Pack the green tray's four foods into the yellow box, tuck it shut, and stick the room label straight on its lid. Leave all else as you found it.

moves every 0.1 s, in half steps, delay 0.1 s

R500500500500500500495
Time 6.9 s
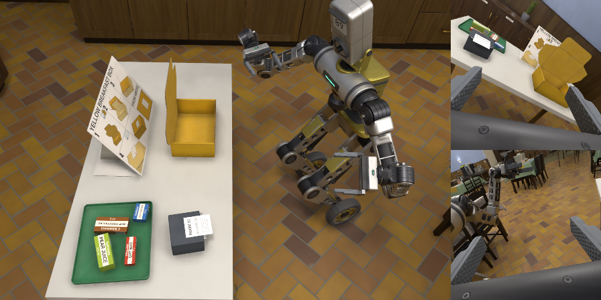C550 R549763578537512408407509464110e558818652 L592761447401507512508462592110e669818472

R499502508502502501500 L498502495501496498500
R498504523504506499489 L495506485503490497493
R497508550511514500500 L491512473506476496500
R492512576517522500490 L483520460511464493494
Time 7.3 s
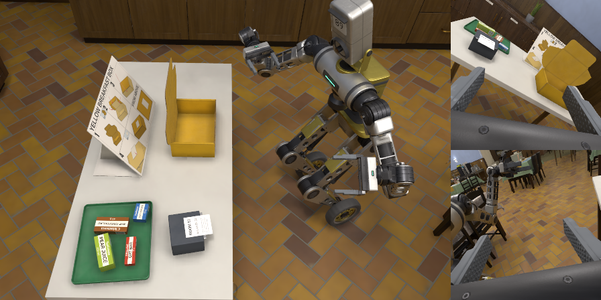C550 R549764584532516407405510469094e560818657 L591762444400509503500460592103e670818472

R491514597522528499500 L478522454516454491500
R489518607524532498491e544486571 L476522453519448490496
R492520612526536499500e548488562 L478520454519448490500
R495520613528540499492e552488557 L480520456518448492495
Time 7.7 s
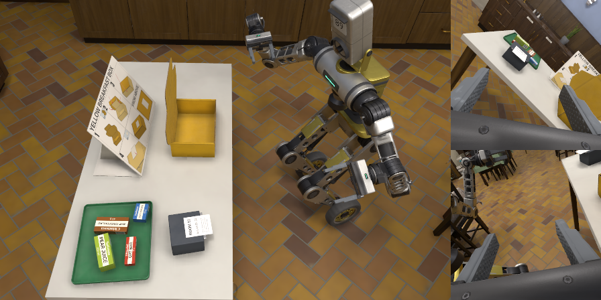C550 R546768606510531406401514494075e569815672 L586767434406518470465450579093e673816472

R500522613528544499500e567482562 L481522457518448492500
R502522613526546499493e579482565 L483522460519448490496
R508522613526546499500e583482558 L486520461521448488500
R512522615526548499500e584486545 L488520462521448488495
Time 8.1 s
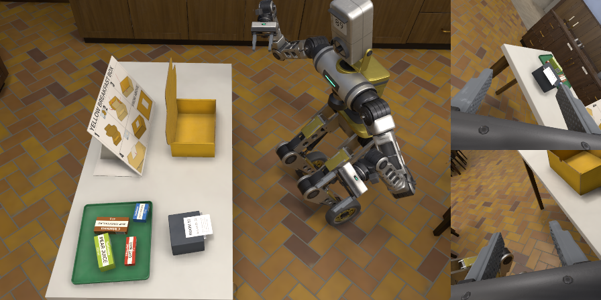C550 R547772630480548415405512530060e585812684 L582772425425531442436445553084e672808465

R516524616524548498500e584490532 L491522461520448486500
R518524615522548497500e587492525 L492522463521448484495
R516520597520540499500e574492518 L496518469517456487500e483398458
R511514570513528498500e553492513 L502512477512470491500
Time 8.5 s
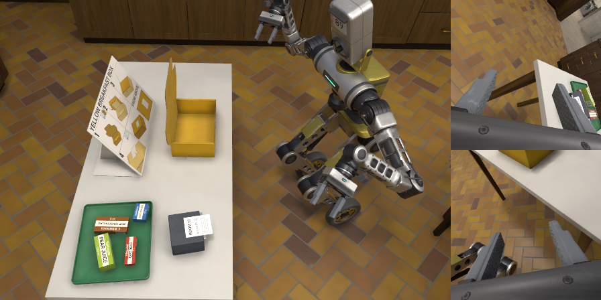C550 R551776653455561435420506560060e602810690 L581776418454546424417447519074e668788455

R506510549509520499500e540492508 L499514485511478493500e491436484
R506508543507516498500e536492507 L503512486509480493500
R506508543509516499500e537490505 L504510484509480493495e474476491
R507508541509516499500e537490505 L504516476512474490500e439520491
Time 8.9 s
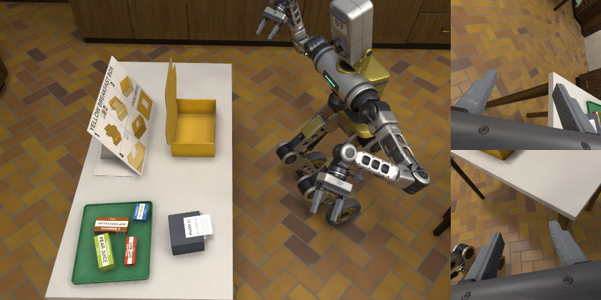C550 R552778661448564444428503569060e608809691 L581778414467552422413450503069e666778452

R505506538507514498500e538488505 L505520470514462484495e407538492
R502504529504510499500e530490505 L505526468516456478500e397524497
L507522469517452476500e407498498
L508520471514458478500e426476499
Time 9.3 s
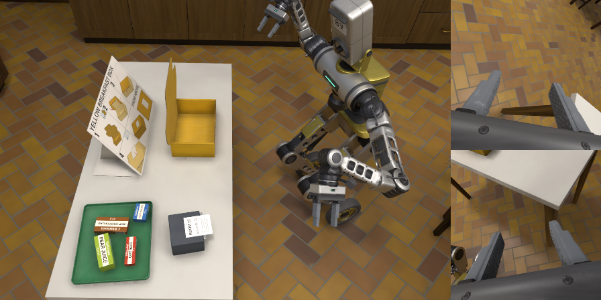C550 R553779668444567451434500576060e616807692 L583782408496564423411463473064e650783451

L506514477511466481500e452456498
L509512480508472484500e472442496
L511512481507472486500e475438498
Re500500500 L513514477508468484500e466438505
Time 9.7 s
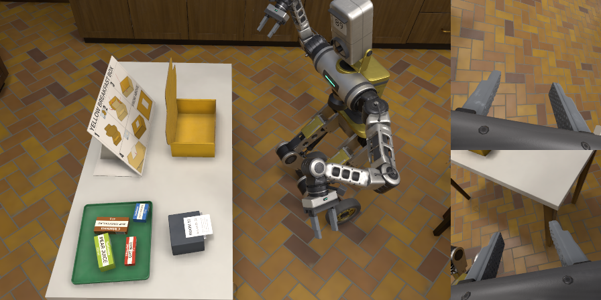C550 R553779668444567451435500576060e616807692 L585786402527568432418479446064e637771450

L513514477509466480500e449444511
L514512478507462479500e438454518
R500500500 L514512479507460479500e420466527
L510508484508464484500e418482532
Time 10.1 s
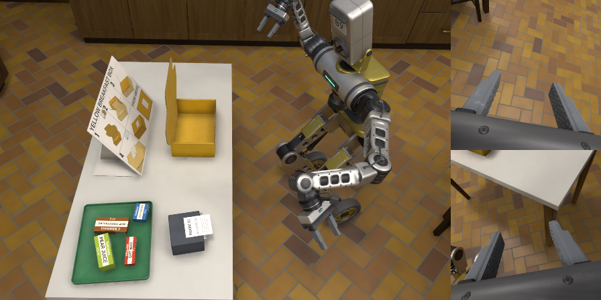C550 R553779668444567451435500576060e616807692 L587788398551567446432493427064e628763453

L505504491506474489500e432498529
L503504497502484494500e456500520
hold
hold
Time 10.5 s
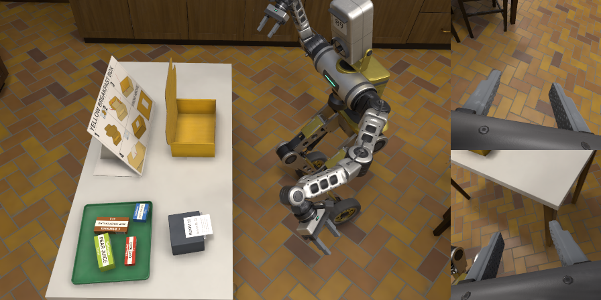C550 R553779668444567451435500576060e616807692 L589789396564564458446500416064e613761459

hold
hold
B502500506
B507500518
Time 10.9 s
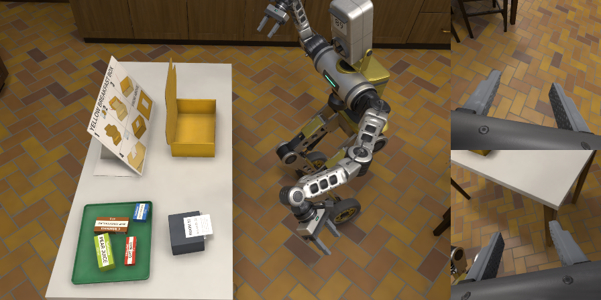C550 R552779668444567451434500575060e615807691 L589789396564564458446499416064e614761458

B513500532
R497500497 L503502499 B519501545
B523501557
L503502499 B526502566
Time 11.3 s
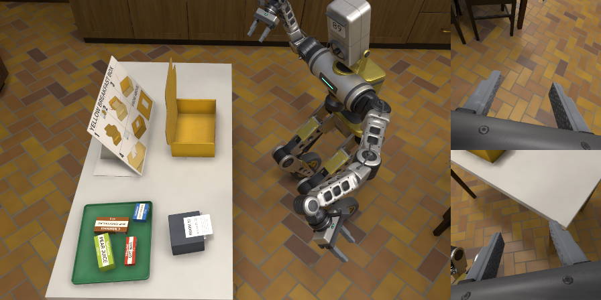C550 R538779656449567446427500568060e602807687 L603789390568564465454499411064e620761455

B528502571
L503500499502498501500 B529502575
B530502576
R500500500500498500500 L500500500500500500500 B529502574
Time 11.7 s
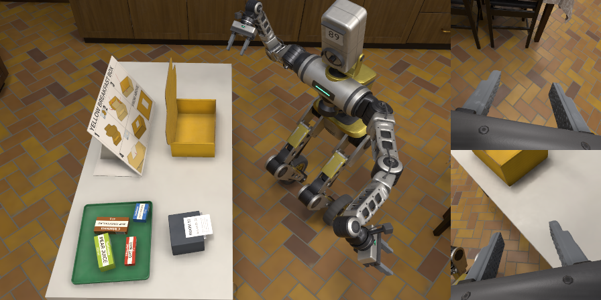C550 R511779622464567435413500548060e562807667 L639789380575565483478500402064e641761447

B527502568
R500500500500500500500 B524501561
B520501551
B516501540
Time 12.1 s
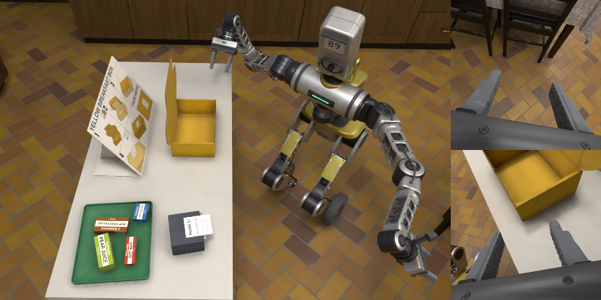C550 R496779593477567429405500531060e538806646 L666789378576564497496500400064e656761444

R501500503 L497498501 B511500526
B505500512
R501500504 L494498500 B505500498
L498500499 B513500484
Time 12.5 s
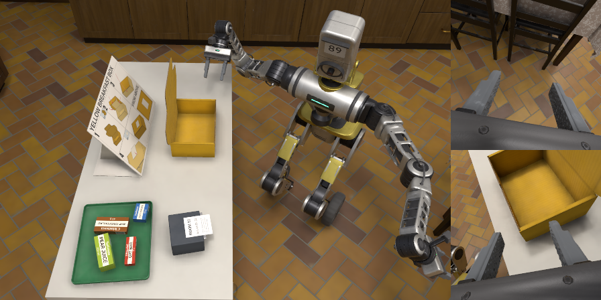C550 R493779585480567428404500527060e533807640 L672789378576565500501500400064e659761444

B525499470
R498502499 L495502496 B536499457
L496500499 B546498446
R499500502500502500500 L496500499 B553497437
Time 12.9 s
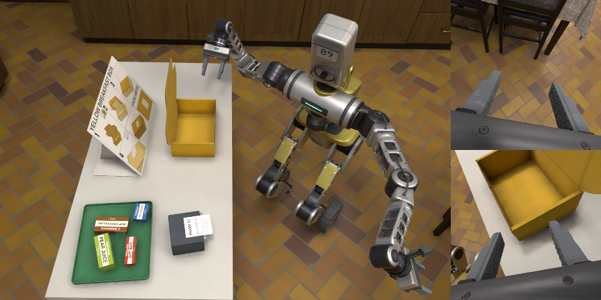C550 R488779589472567431408500538060e534807638 L641789361576565491489500401064e635761428

B559496430
L497500501500502500500 B563496425
B565495423
B564495424
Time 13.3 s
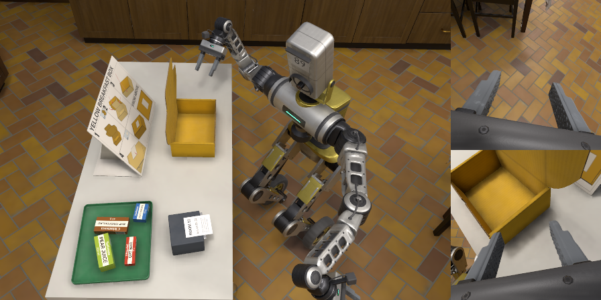C550 R481779595459567438417500555060e535807635 L587789343573564477470500405064e601761412

B561496427
L500498500 B556497432
B550497440
B542498450
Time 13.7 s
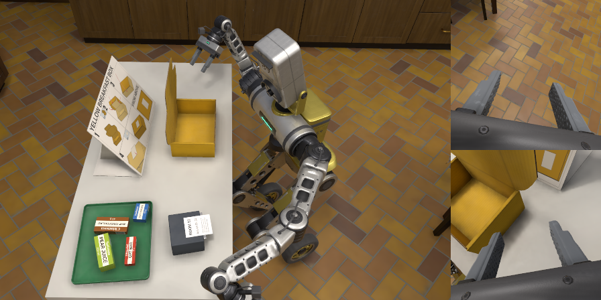C550 R474779603447567448430500572060e536807631 L525789334566564462450500413064e552761399

L503498499 B532498462
R501500498 L505500498500500500500 B521499475
B509500488
L506500500 B502500492
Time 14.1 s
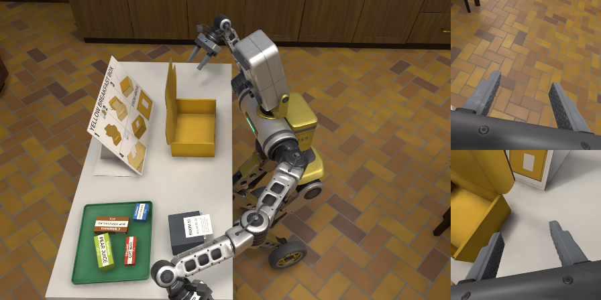C550 R471779608442567454438500579060e535807628 L494789335562564455442500419064e522761396

R501498498500498500500 B499500485
R499500502 L497498501 B500500471
R499500502500500500500 B500500458
R502500501 L497500501 B500500446
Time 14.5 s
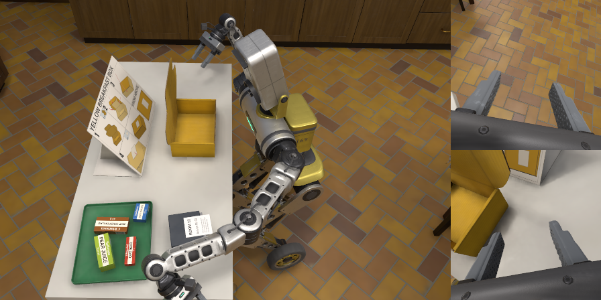C550 R477779613439567457442500582060e540807630 L485789339559564452437500422064e518761397

R502500501 L497500501 B500500437
B501501430
B501501426
R500500500 L500500500 B500500423
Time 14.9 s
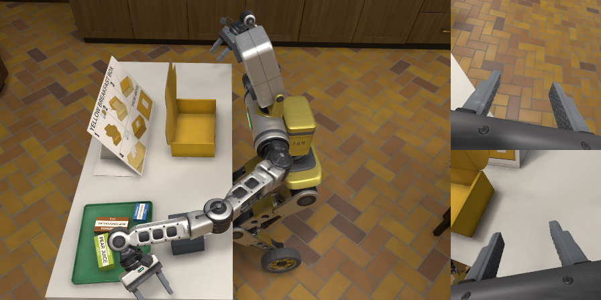C550 R496779626432567470459500591060e561807630 L452789355549564441423500436064e497761406

B500500423
B500500426
B500500432
B500500439
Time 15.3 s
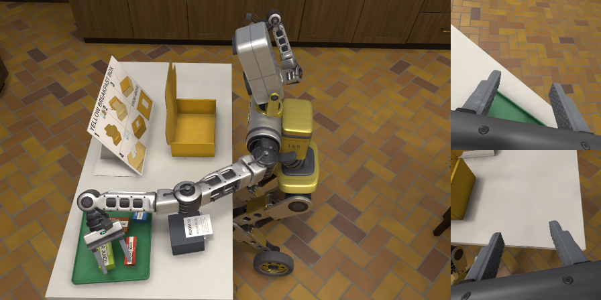C550 R525779637427567487483500598060e591807624 L415789386533564431410500457064e469761426

B500500449
L501502498 B500500460
R498500499 B500500472
L501500496 B500500485
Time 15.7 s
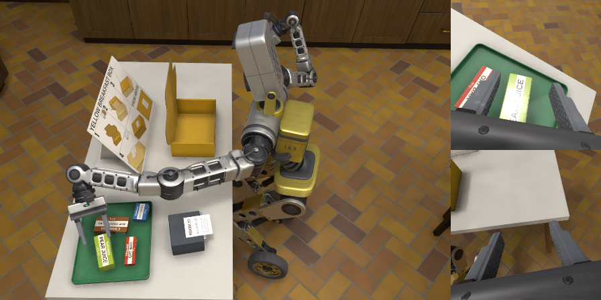C550 R540779639426567497495500600060e605807618 L400789404524564427405500468064e458761438

R496500499 L501500496
R498500499
hold
hold
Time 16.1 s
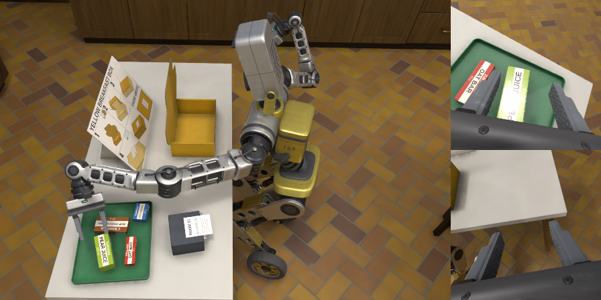C550 R541779639426567497496500600060e605807618 L400789405524564427405500469064e458761438

R500500500 L503508497
L505520491
L511538483
L515552476500498500500
L517560470
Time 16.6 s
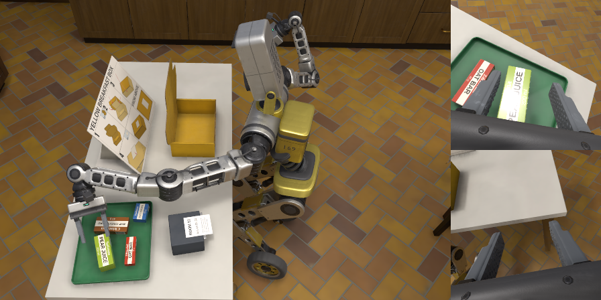C550 R541779640426567497496500600060e605807618 L401793403524564427405500469064e459763435

L516562472
L514558479
L510550484
L504542489
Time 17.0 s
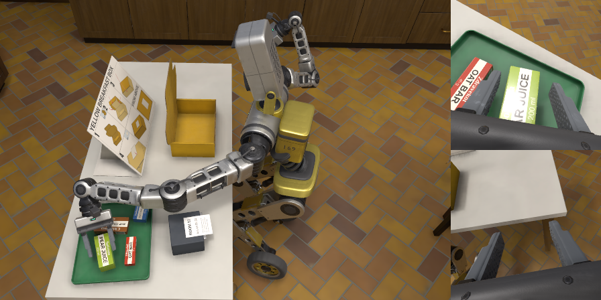C550 R541779639426567497496500600060e605807618 L404808397524564427405500468064e463769428

L503536491
L502526494
L501516496
L500508500
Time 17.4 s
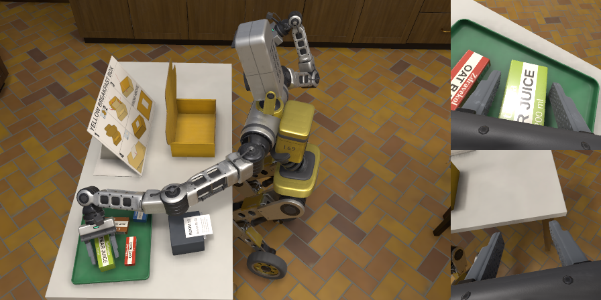C550 R541779639426567497496500600060e605807618 L405814395524564427405500468064e463772427

hold
hold
L500500500500500500470
hold
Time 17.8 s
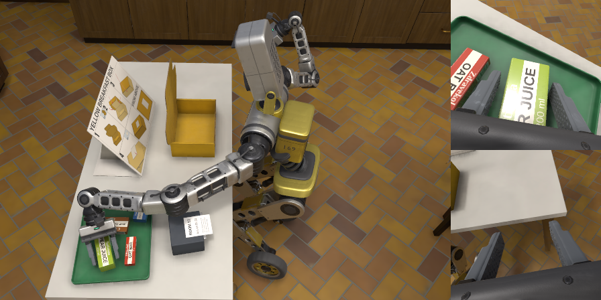C550 R541779639426567497496500600060e605807618 L405815395524564427405500468064e463772428

hold
hold
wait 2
L500490500
L500476500
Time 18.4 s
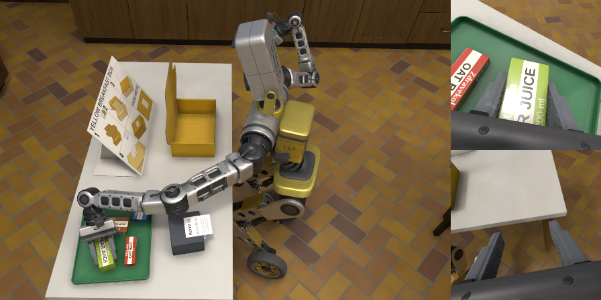C550 R541779639426567497496500600060e605807618 L405814395524564427405500468048e463772427

L500454500500498500500
L500442500
L500450500
L502466501
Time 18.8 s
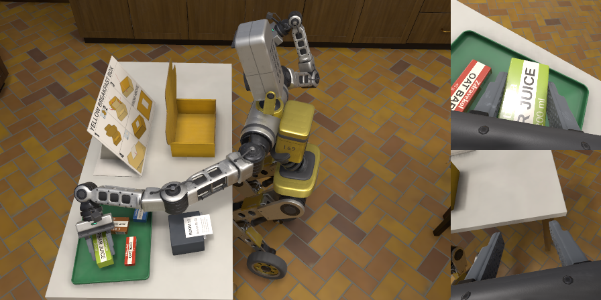C550 R541779639426567497496500600060e605807618 L405806395525564428405500467048e463769427

L500482500
hold
hold
hold
B496500500
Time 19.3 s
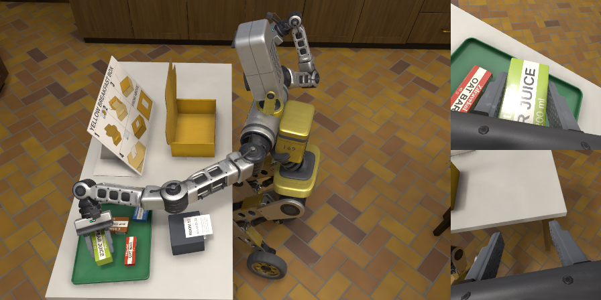C550 R541779639426567497496500600060e605807618 L405802395525564428405500467048e463767427

B485500500
B469500500
B454500500
B446500500
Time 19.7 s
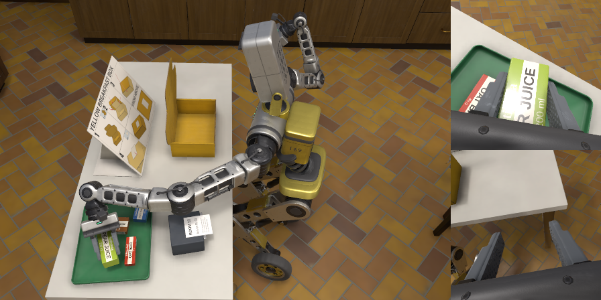C550 R549779637426567497496500600060e611807616 L413803393525564427406500467048e469767426

B445500500
B450500500
B460500501
B475500501
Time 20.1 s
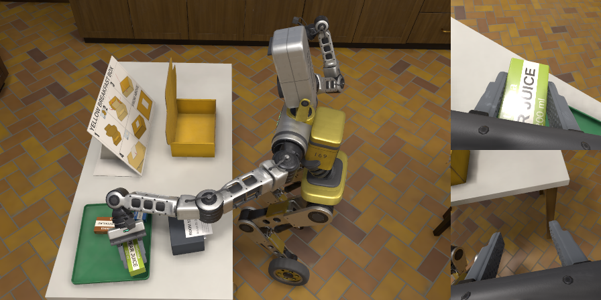C550 R571779630426567497496500600060e633807610 L435802386525564428405500467048e490767419

hold
hold
hold
hold
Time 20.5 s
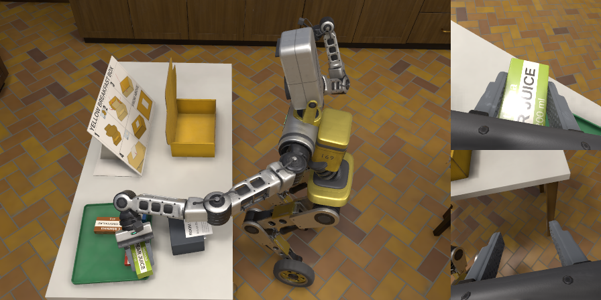C550 R574779629426567497496500600060e638807608 L438803384525564428406500467048e496767417

hold
hold
L502496511502508501500
L506494525504516501500
L512486549508530501500
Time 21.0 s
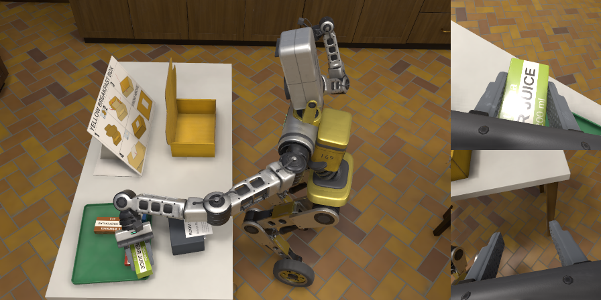C550 R574779629426567497496500600060e638807608 L438802385524564427405500469048e497767416

L520478569513540500500
L527472584516548502500e545478450
L533470593520550503500e543478456
L536468600522552504500
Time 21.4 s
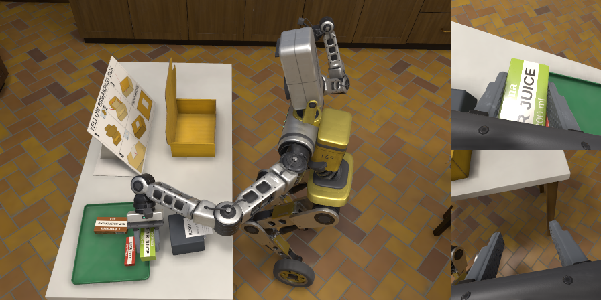C550 R574779629426567497496500600060e638807608 L443798401499572430400500502048e508763403

L535468604521552506500
L533470608519550505500
L533470610519548507500
L530470611518546509500
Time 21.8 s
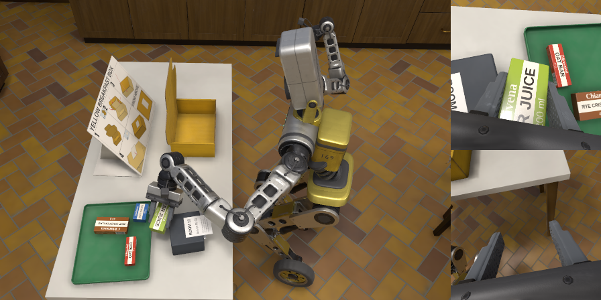C550 R574779629426567497496500600060e638807608 L450792420475579444406494534048e512762399

L529472615516544510500
L528476618514542509500e484484515
L526478618513540511500e479480522
L524480617510540512500e473484528
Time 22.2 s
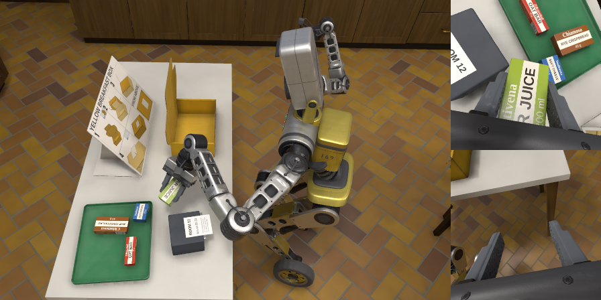C550 R574779629426567497496500600060e638807608 L456786444454582465422483561048e511761400

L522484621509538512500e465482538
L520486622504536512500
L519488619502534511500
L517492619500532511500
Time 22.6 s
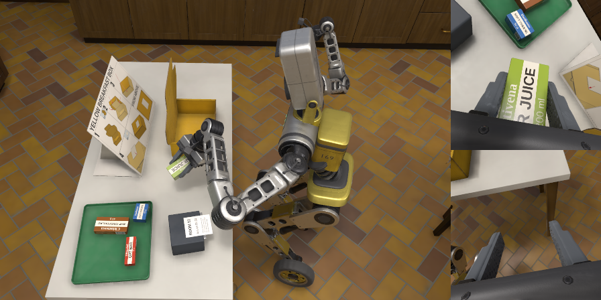C550 R574779629426567497496500600060e638807608 L461783469440578484444473578048e504756408

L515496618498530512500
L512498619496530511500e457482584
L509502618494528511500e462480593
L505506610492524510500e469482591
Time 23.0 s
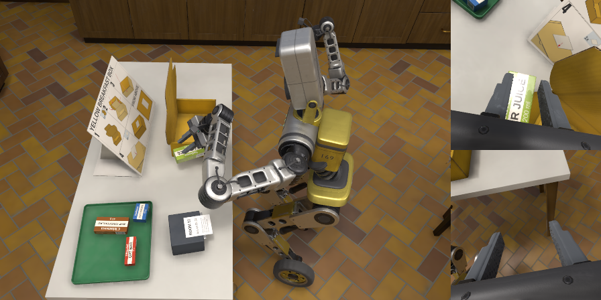C550 R574779629426567497496500600060e638807608 L464782494431572497465471589034e494753425

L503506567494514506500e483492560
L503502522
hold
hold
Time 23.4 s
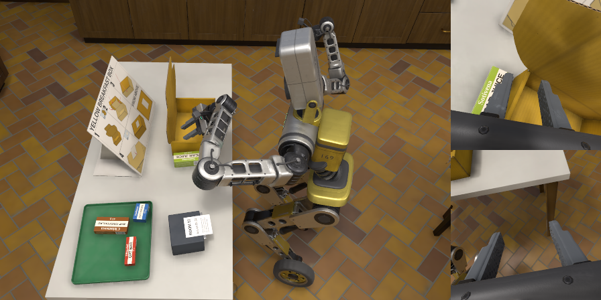C550 R574779629426567497496500600060e638807608 L465783509428569501477474594034e489751438

hold
L501506498498502495495
L502516494491506488482
L502530488486512480500
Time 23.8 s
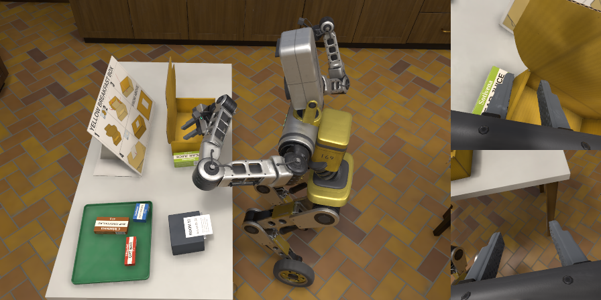C550 R574779629426567497496500600060e638807608 L465783509429570502477474594029e489751438

L502542482480518472490
L505554481478520467500
L505562481478518467495
L505564487484512475500
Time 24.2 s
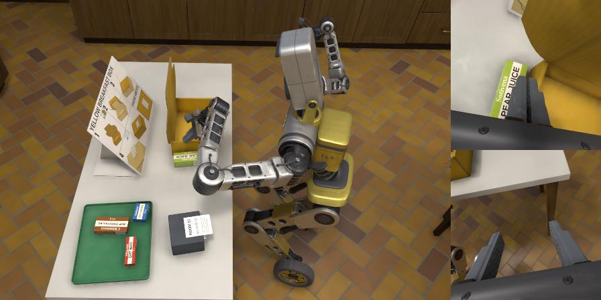C550 R574779629426567497496500600060e638807608 L466793505446584498486493599000e489755435

L502562494492508487500
L500556500
L499548502
L501534503
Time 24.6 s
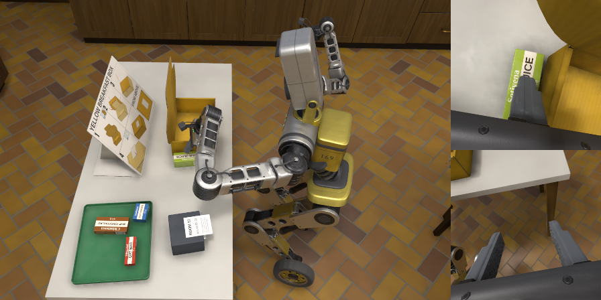C550 R574779629426567497496500600060e638807608 L466806504453588496491500600000e489761434

L501522503
L500510500
hold
L500500500
